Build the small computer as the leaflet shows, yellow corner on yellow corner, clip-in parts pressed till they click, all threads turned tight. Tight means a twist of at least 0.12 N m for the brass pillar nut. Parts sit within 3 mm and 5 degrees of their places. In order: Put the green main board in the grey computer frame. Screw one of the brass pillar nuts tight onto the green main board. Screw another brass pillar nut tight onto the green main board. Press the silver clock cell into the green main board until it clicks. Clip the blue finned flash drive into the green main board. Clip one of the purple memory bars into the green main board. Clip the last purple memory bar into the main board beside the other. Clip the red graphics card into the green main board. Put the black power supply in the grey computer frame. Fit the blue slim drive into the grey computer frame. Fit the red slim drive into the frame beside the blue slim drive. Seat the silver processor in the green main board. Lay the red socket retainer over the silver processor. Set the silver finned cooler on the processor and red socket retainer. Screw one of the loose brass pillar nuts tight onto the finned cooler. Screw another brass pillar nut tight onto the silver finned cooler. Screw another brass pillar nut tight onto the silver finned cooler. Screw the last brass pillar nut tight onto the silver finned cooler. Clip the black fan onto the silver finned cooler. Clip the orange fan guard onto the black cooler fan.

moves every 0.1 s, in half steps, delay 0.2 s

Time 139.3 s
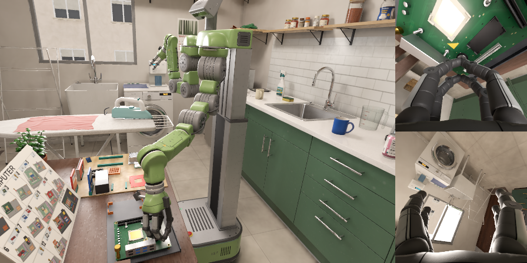C520 R427531724456562565444538426126t518426647i518574647m482574647r482426647e468565664 L473644401511597478551514585000t518504645i518494646m482495646r482505645e496573484

hold
hold
L502502501
L502506501
L502510501
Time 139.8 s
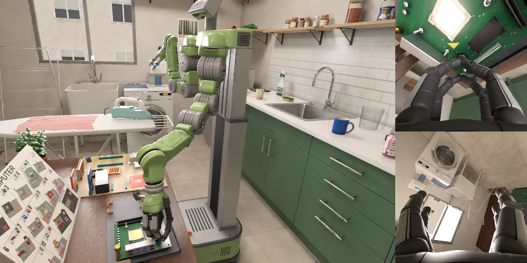C520 R427531724456562565444539426126t518426647i518574647m482574647r482426647e468565664 L473644401511597478551514585000t518504645i518494647m482495646r482505645e496574485

L502514501
L503518499
L503522499
L503524499
L503526499
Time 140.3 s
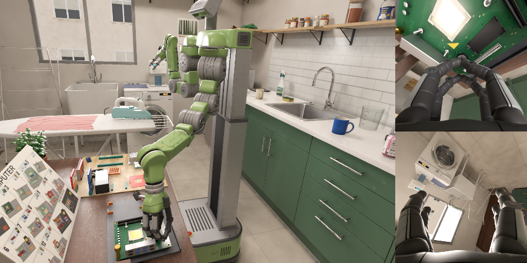C520 R427531725456562565444538426126t518426647i518574647m482574647r482426647e468565664 L473644401511597477551514585000t518504645i518495646m482495646r482505645e496574484

L503528499
L503526499
L503520499
L503512499
L503504499
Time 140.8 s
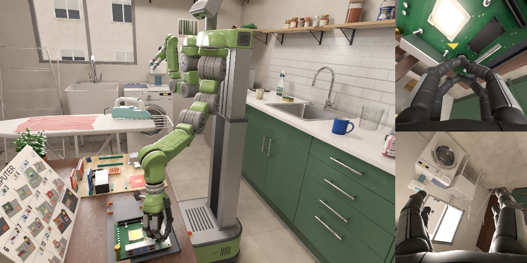C520 R428531725456562565444538426126t518426647i518574647m482574647r482426647e468565664 L473644401510597477551514585000t518504645i518494646m482495646r482505645e496574484

L503498499
L503496499
hold
hold
hold
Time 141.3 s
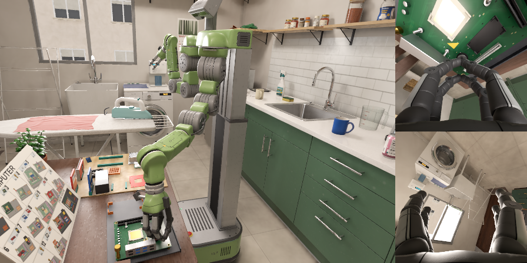C520 R427531724456562565445539426126t518426647i518574647m482574647r482426647e468565664 L473644400511597478551513585000t518504646i518495647m482495646r482505645e496574484

L499498502
hold
L502490501t500487493i500522488m500521489r500479489e499484497
L502474501t500498497i500508494m500507495r500493495e500478500
L501450503t500511500i500492499m500491500r500509500e501480503
